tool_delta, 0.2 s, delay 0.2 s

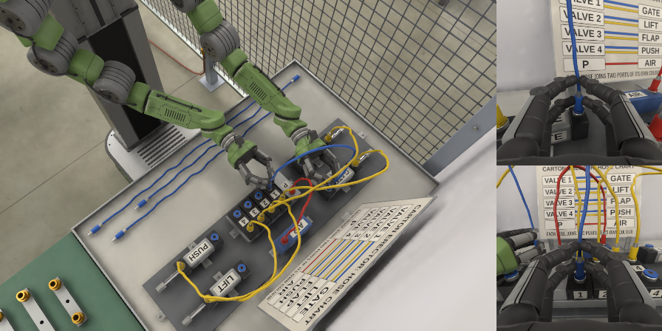R 74 1058 420, 67 -1 -74, -74 0 -67, 0, tips 18 -6 147, 18 8 147, -18 12 146, -18 -11 146. L 254 1058 418, 46 -1 -89, -89 -1 -46, 0, tips 18 6 147, 18 -10 148, -18 -12 146, -18 11 145. Base. Camera 1159, 1 91 40, 100 -1 0

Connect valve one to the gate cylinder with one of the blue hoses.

R503500500500500500500t500531479i500458469m500459472r500538474 L502500500500500500500t500470480i500543469m500539474r500463475 B500500500
